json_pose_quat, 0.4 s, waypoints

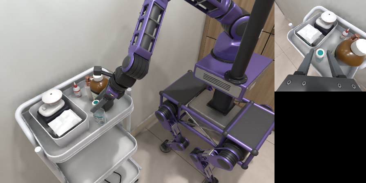R 206 641 872, 51 43 -75, 64 -77 0, 46. Camera -287 850 1404, 55 -47 -69, -68 -73 -5
{"arm": {"position": [0.206, 0.641, 0.872], "rotation": [0.122, -0.879, -0.316, -0.334], "gripper": 0.046}}

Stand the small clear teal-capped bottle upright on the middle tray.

{"arm": {"position": [0.205, 0.641, 0.872], "rotation": [0.125, -0.880, -0.315, -0.332], "gripper": 0.001}}
